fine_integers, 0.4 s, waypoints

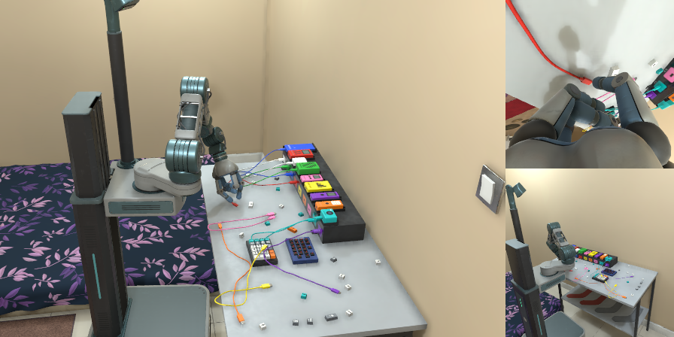R 365 113 36, 32 -42 -85, 51 -67 53, 0, tips 0 21 128, 20 0 158, 0 -19 95, -20 0 157. Base. Camera 322 -1707 1115, 6 89 -46, 100 -6 2
36477,11310,3616,24641,8321,2390,0,0,2150,12799,1987,0,15790,0,-1865,9532,-2004,0,15732,0,0,0

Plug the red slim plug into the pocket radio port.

36452,11182,2018,24579,8525,2445,0,0,2741,12159,1980,0,15794,0,-2333,9797,-2011,0,15728,13,0,-4
